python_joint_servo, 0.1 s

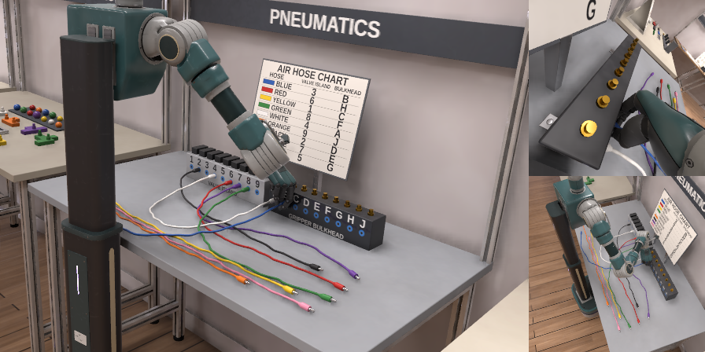R joints 9 43 -35 106 16 -112 134, 372 -307 48, 0 5 -100, -21 -98 -5, 4, tips 14 35 124, 26 55 127, 6 53 126, -10 43 56, -22 42 51. Torso joints 894. Base. Camera -1109 -1116 714, 81 48 -32, 53 -85 6
arm.servo_j([0.150, 0.744, -0.616, 1.848, 0.275, -1.963, 2.345])
arm.gripper.move(0.004)
arm.move_thumb(0.014, 0.035, 0.124)
arm.move_index(0.026, 0.055, 0.127)
arm.move_middle(0.006, 0.053, 0.126)
arm.move_ring(-0.010, 0.043, 0.056)
arm.move_little(-0.022, 0.042, 0.051)
torso.move(0.894)
base.move(0.000, 0.000, 0.000)

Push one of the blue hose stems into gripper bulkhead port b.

arm.servo_j([0.133, 0.751, -0.615, 1.871, 0.270, -1.961, 2.352])
arm.gripper.move(0.000)
arm.move_thumb(0.020, 0.075, 0.103)
arm.move_index(0.017, 0.029, 0.115)
arm.move_middle(0.004, 0.032, 0.113)
arm.move_ring(-0.010, 0.044, 0.056)
arm.move_little(-0.021, 0.041, 0.051)
base.move(0.000, 0.000, 0.001)
